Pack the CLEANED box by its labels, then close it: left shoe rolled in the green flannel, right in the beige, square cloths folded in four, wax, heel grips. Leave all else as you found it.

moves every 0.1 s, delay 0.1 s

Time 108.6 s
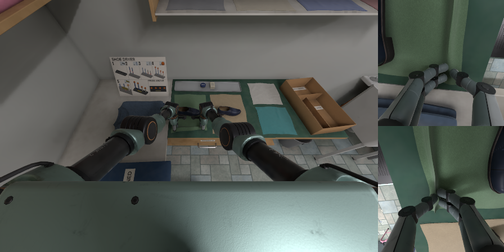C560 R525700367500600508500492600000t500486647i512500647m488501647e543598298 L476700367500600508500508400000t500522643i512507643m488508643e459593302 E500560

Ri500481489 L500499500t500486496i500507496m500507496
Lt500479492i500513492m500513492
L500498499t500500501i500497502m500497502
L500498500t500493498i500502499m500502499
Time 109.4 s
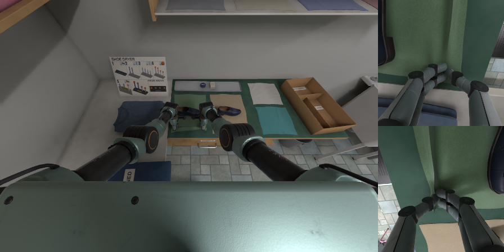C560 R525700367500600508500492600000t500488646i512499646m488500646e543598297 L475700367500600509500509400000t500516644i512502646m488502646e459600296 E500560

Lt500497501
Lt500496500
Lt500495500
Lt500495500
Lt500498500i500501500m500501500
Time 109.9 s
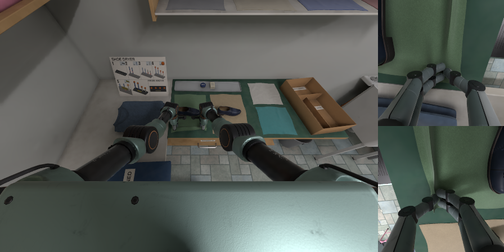C560 R525700367500600508500492600000t500488646i512499646m488500646e543598297 L476699367500600509500509400000t500512645i512500646m488500646e459600296 E500560

Lt500489495i500509496m500509496
Lt500480489i500516491m500516491
Lt500477486i500518489m500518489
L500498500t500481489i500513492m500513492
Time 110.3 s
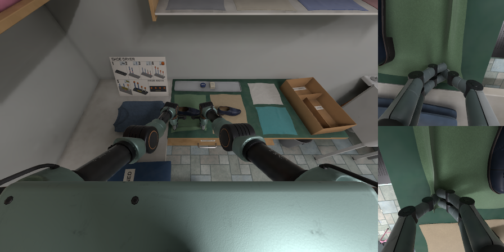C560 R525700367500600508500492600000t500488646i512499646m488500646e543598297 L476700367500600509500509400000t500508644i512503645m488503645e459600296 E500560

Lt500497496i500496498m500496498
L501497499t500516502i500477502m500477502
L501496498t500520502i500472502m500472502
L501494498t500522503
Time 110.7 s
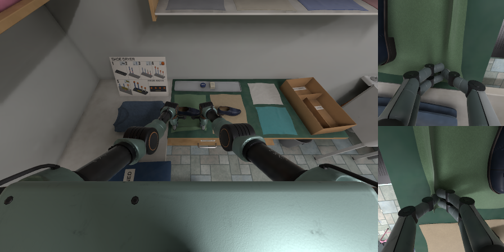C560 R525700367500600508500492600000t500488646i512499646m488500646e543598297 L476699367500600509500509400004t500513643i512492645m488492645e459601295 E500560

L500494498i500483501m500482501
L500495498m500486500
L500497499m500493500
Lm500498500
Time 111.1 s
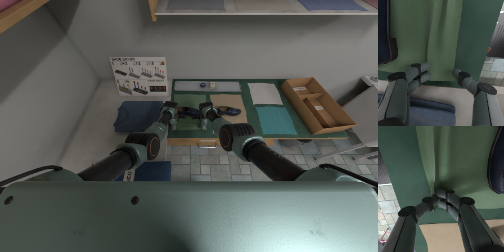C560 R525700367500600508500492600000t500488646i512499646m488500646e543598297 L476697366500600509500509400043t500530645i512472647m488470647e460604291 E500560

L500499500m500501500
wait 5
L500500501
hold
hold
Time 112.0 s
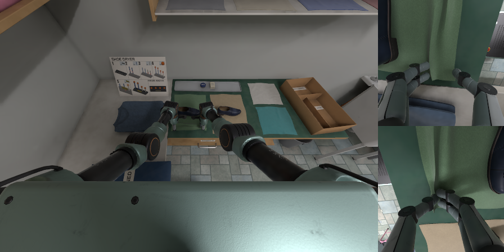C560 R525700367500600508500492600000t500488646i512499646m488500646e543598297 L476697366500600509500509400044t500531645i512470647m488469646e460604291 E500560

hold
hold
R501502498 L500500498 B501500500
R501502496 L500500496 B503500500
R501502494 L500500494 B505500500
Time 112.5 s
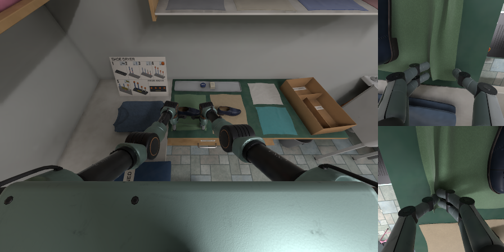C560 R525700366500600508500492600000t500488646i512499646m488500646e543599296 L476697366500600509500509400044t500531645i512470647m488469646e460604291 E500560

R501502493 L500499494 B506500500
R501502493 L500499494 B506500500
R501502494 L501499495 B505500500
R501502496 L500499496 B503500500
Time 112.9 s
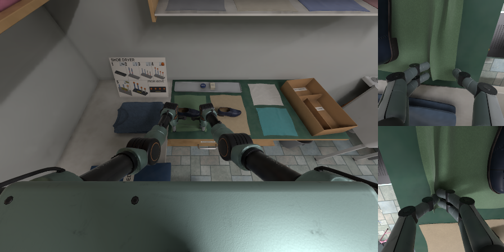C560 R525700364500600509500491600000t500488646i512499646m488500646e542605290 L476697364500600509500509400044t500531645i512470647m488469646e460607287 E500560

hold
L500499499
hold
hold
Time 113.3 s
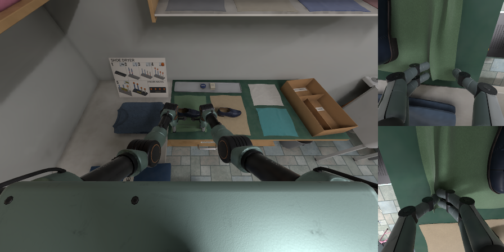C560 R525700363500600509500491600000t500488646i512499646m488500646e542606289 L476697363500600509500509400044t500531645i512470647m488469646e461608286 E500560

R500499499500500500500 L500500499499500500500
L500500498497500500500
L500500498496500500500
L501500497495500500500
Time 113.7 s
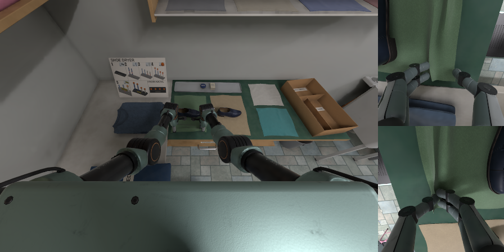C560 R525699363500600508500492600000t500488646i512499646m488500646e542606288 L476697362500600506500506400044t500531645i512470647m488469646e460607286 E500560

L501500496495500500500
L501499497496500500500
L500499497
hold
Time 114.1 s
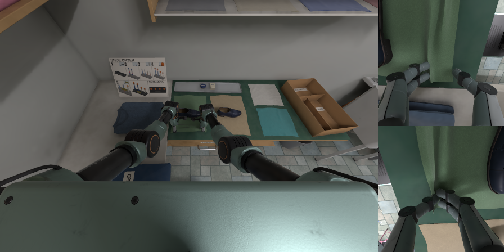C560 R525699363500600509500491600000t500488646i512499646m488500646e542606288 L476697362500600500500500400044t500531645i512470647m488470646e460602292 E500560

hold
hold
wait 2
L499498497
hold
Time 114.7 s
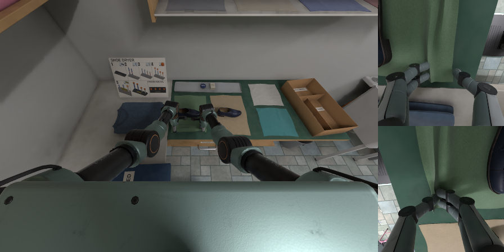C560 R525699363500600509500491600000t500488646i512499646m488500646e542606288 L476697361500600500500500400044t500531645i512470647m488470646e460602292 E500560

hold
hold
L500499499
L501500500
L501501501
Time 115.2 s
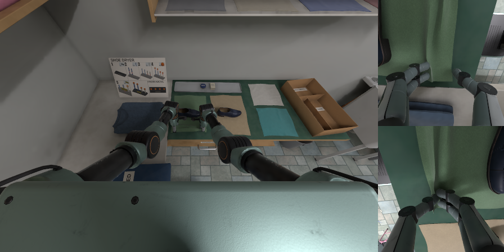C560 R525699363500600509500491600000t500488646i512499646m488500646e542606288 L476697361500600500500500400044t500531645i512470647m488470646e460603291 E500560

L501502501
L500502500
L500501498
L499500497
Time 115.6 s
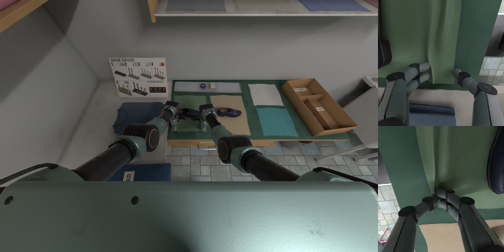C560 R525700363500600509500491600000t500488646i512499646m488500646e542606288 L477699362500600500500500400044t500531645i512470647m488470646e460598296 E500560

L499500496
L499500496
L499500496e499490509
hold
